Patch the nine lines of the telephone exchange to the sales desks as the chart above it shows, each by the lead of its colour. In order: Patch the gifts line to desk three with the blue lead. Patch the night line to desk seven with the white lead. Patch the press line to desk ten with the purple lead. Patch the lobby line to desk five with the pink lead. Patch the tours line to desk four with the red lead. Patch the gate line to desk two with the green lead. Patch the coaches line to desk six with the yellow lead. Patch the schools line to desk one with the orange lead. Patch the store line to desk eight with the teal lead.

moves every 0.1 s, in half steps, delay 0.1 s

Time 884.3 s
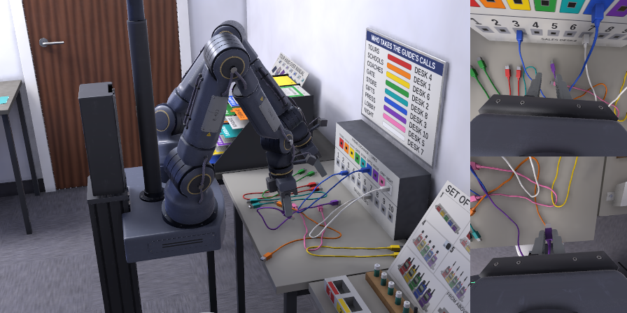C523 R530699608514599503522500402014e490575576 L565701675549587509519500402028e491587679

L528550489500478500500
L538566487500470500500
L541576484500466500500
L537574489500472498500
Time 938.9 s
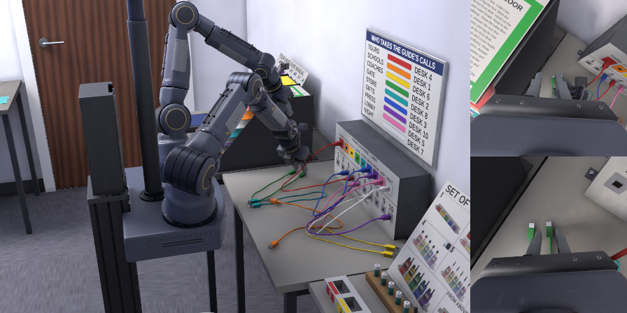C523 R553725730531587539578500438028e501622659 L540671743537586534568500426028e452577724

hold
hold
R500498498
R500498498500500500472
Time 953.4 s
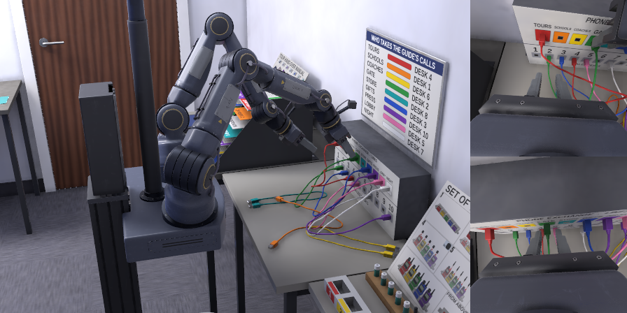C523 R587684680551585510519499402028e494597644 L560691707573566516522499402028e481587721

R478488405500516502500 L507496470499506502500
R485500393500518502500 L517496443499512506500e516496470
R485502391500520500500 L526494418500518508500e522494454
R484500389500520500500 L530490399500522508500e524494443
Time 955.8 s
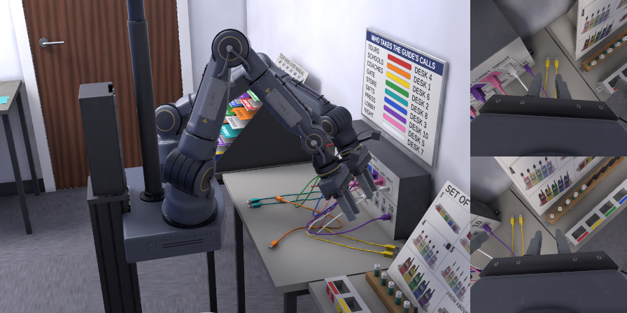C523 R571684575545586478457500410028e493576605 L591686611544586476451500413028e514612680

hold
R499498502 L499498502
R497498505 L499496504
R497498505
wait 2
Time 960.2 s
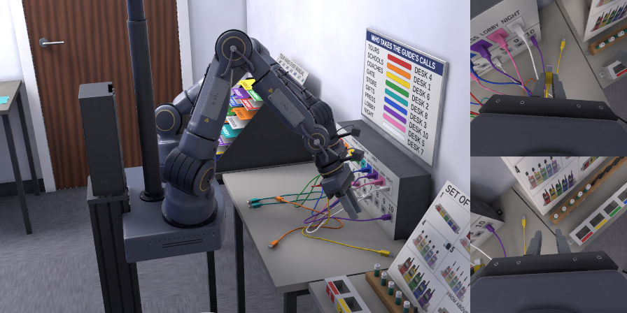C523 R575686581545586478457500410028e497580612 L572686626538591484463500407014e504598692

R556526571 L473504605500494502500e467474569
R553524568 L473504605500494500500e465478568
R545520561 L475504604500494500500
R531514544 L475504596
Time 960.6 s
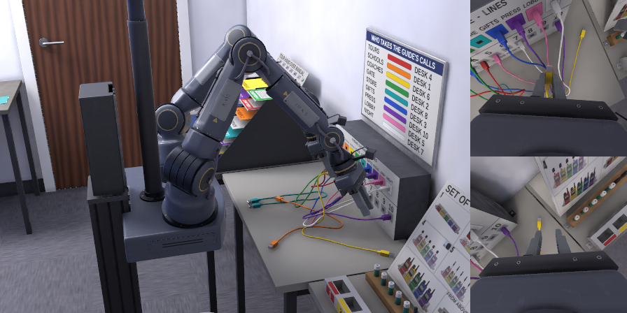C523 R587692595545586478457499410028e505588623 L567686648539591486467499406014e496593707

R518508525 L478504583502496501500
R507502511 L485502561
R501500504 L490500537
L493500516500498500500
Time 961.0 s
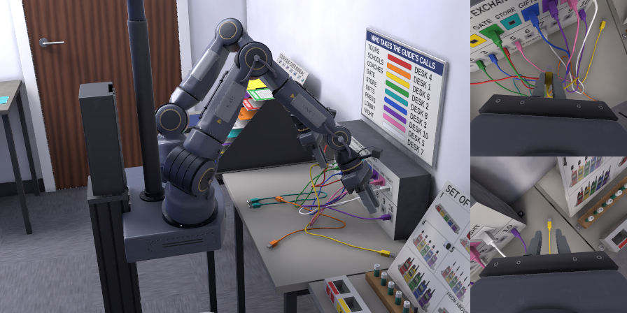C523 R590693600545586478457500410028e506590626 L564687664539591487469500405014e491591714

L497500505
R498498499
hold
hold
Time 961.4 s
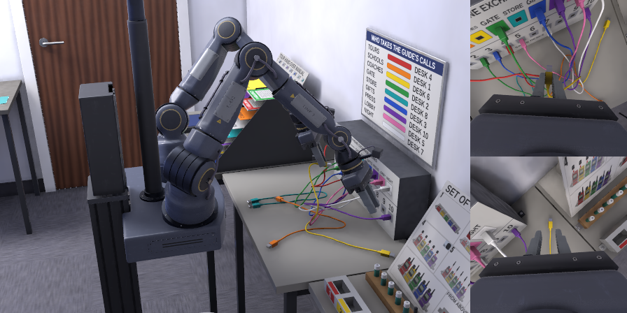C523 R591694601545586478457500410028e506590625 L563687665539591488470500405014e490590715

hold
R498498499
R499498496 L498500499
hold
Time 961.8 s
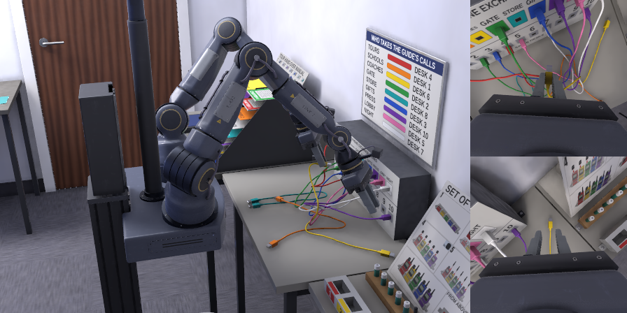C523 R591693600545586478457500410028e506590625 L563687665539591488470500405014e490590714

hold
hold
hold
hold
R498502499499502494500
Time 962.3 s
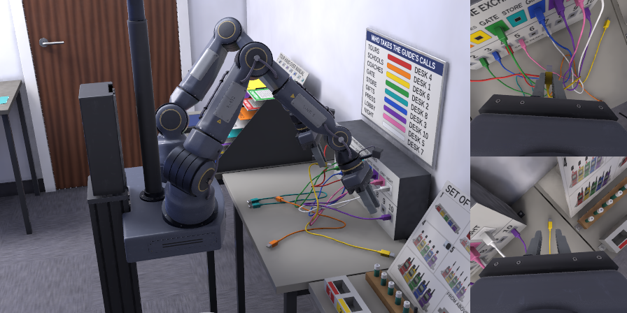C523 R591693600545586478457500410028e507590625 L563688665539591488470500405014e491590714

R500506498497504486500
R500512498492506475500
R503522493486508466500
R508546492486508466500
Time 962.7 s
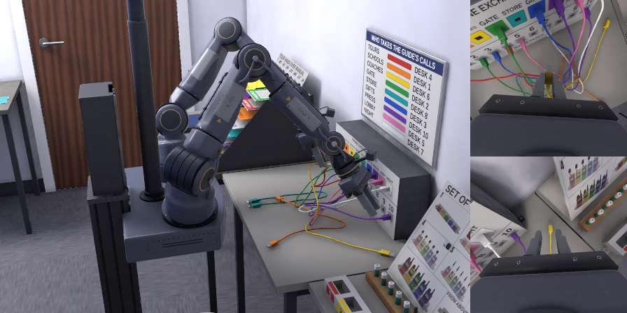C523 R591697599557577471453502411028e505597636 L563688665539591488470500405014e491590714

R518570488490506474500
R523588484494504485500
R523594486
R520588489
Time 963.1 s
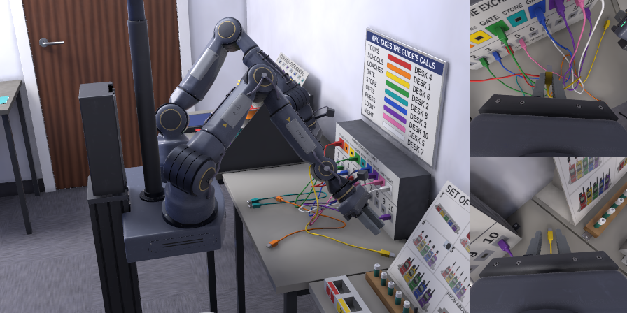C523 R596714597566567465451503413028e513617647 L563688665539591488470500405014e491590714

R517572492
R511550495
R505530497500500500472
R503514497
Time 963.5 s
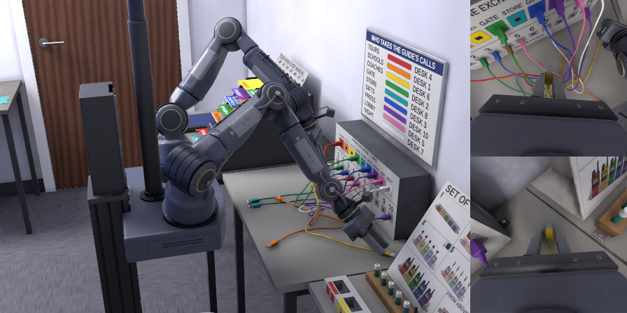C523 R599726596566567465451503413028e519627647 L563688665539591488470500405014e490590714

hold
hold
hold
hold
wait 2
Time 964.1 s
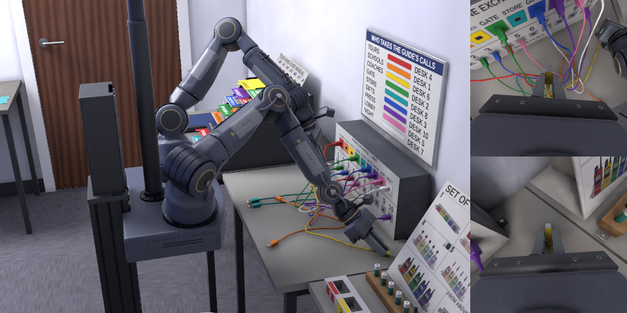C523 R599726595566567465451503413014e520628647 L563688665539591488470500405014e491590714

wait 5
R496496499
R490488500500498502500
R482476502 L496498499
R467456501501498504500 L485498499
R451440503499496506500 L469500499500498500500
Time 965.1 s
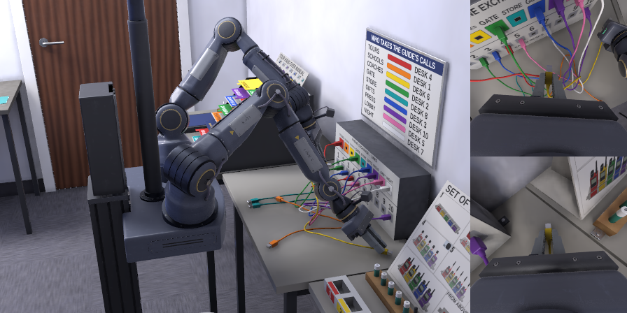C523 R596722596565568467452503412014e517621646 L562688665539591488470500405014e490590714

R434432509500494510500 L442504499500496500500
R421436512502492510500 L419506498500494500500
R406448520502490510500 L401508498500492500500
R399464526502488510500 L391510499500492500500e447466486
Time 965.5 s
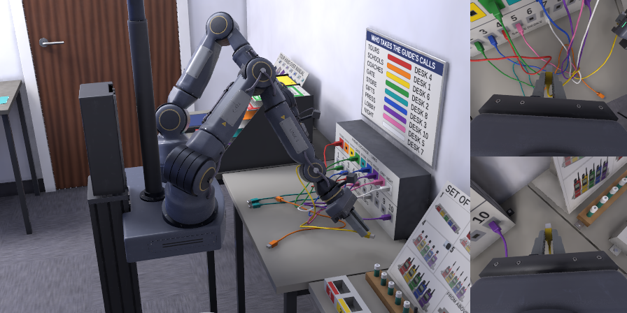C523 R579709599562573471457501410014e505602642 L547689665540591489474499403014e481583712

R398474528504486509500 L389510499500492502500e447468486
R398478530504486509500 L387510500500490502500e449470483
R399480532502484510500 L391508509500488502500e446474488
R396480539502482510500 L399506526500484500500e442478499
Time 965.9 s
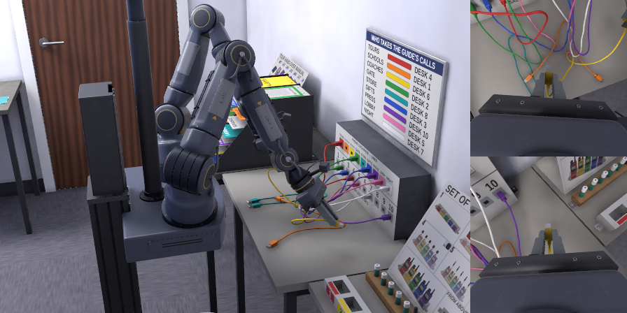C523 R558704605560578480468500405014e490590639 L523691665540591492481500402014e469576709

R407480550502480508500 L440498559500474500500e441488518
R417478567501478506500 L486490590500468502500e446494531
R431478582501474504500 L532486593500468502500e470502530
R444478593500470502500 L566484579500472500500
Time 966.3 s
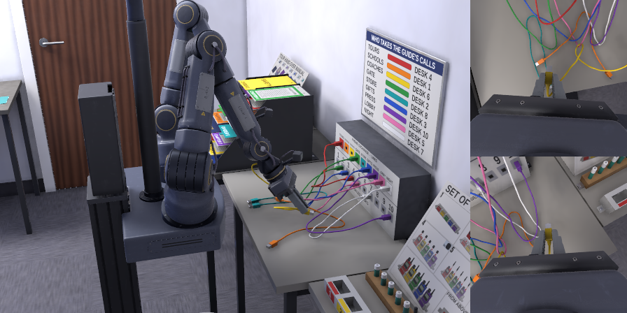C523 R540699619559580490484500401014e469584638 L519690681541591500502499400014e459575714

R461478597500470500500 L590488551500480500500
R482476599501470498500 L605490527500486500500
R523476589501474494500 L612490513500490500500
R562476574502482491500 L609490509500492500500
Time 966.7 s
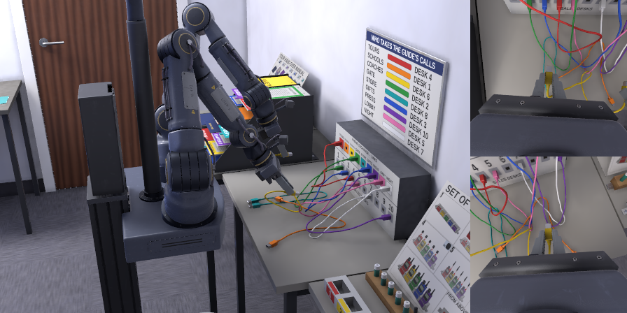C523 R537694639561579503505500400014e456584638 L540688689539592504514499401014e469579715

R586476562502486489500 L611492509500492500500
R595478554504488489500 L611494509498492500500
R596478550503490487500 L609494507498492499500
R596478550503490487500 L605498508500494498500
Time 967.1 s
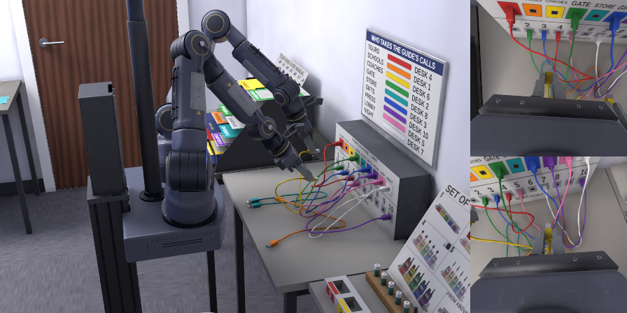C523 R557690652566574510514501401014e467586641 L563687691538592505519497402014e484586715

R594478552503490487500 L591512512500496498500
R591484548504490489500 L577524513e559548505
R579510539502492491500 L556522510e544540504
R562542529503494493500 L534514504e527526500
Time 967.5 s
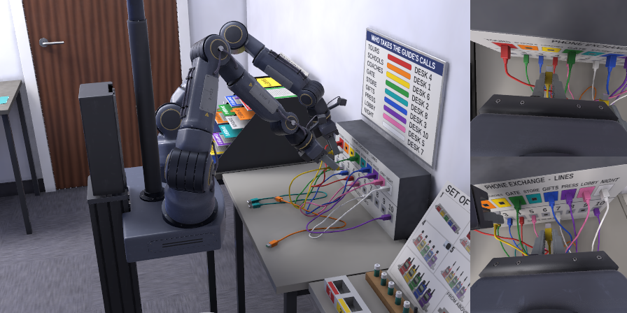C523 R576688662571569515520501402014e481591644 L581691694538592505521497402014e496595715

R541566517 L513504501e512512499
R529576510 L502500500e506504501
R526578506 Le502502500
R526574506
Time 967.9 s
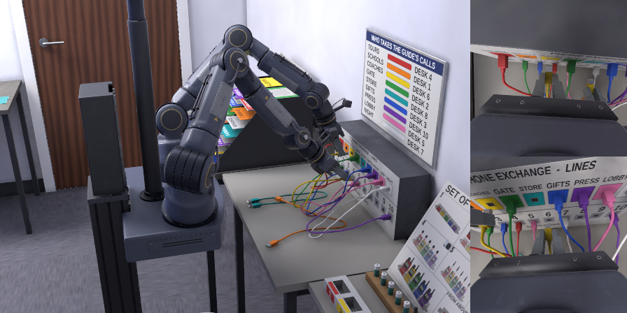C523 R584704665572568516521501402014e493603651 L582692694539592506521497402014e497597715

R524550505
R519526504 L498496499
R511508502
hold
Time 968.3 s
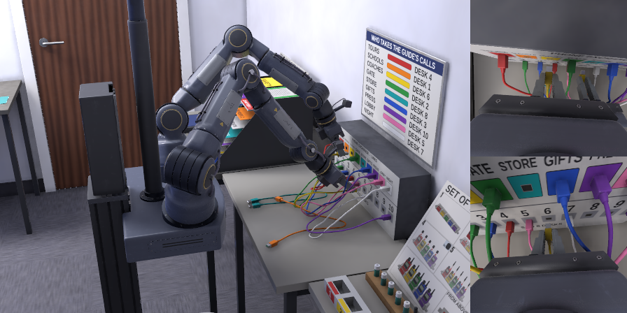C523 R589711667572568517521501402014e498610653 L582692694539592506521497402014e497596715

hold
hold
hold
hold
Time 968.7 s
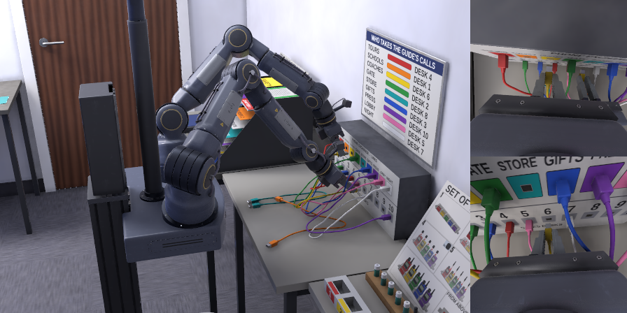C523 R589711667572568517521501402014e498610653 L582692694539592506521497402014e497597715

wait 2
R503500497 L504498499502498500500
R510500498 L510498500
R514502499 L515498501
R515502501 L515500503502500500500
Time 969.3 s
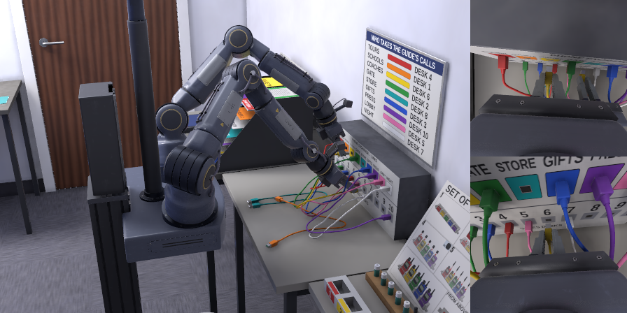C523 R590711666572567517521501402014e500610653 L584692694539592507522498402014e498598714

R513502501500500498500 L513502503
R511500502 L511502502
L506500501
hold
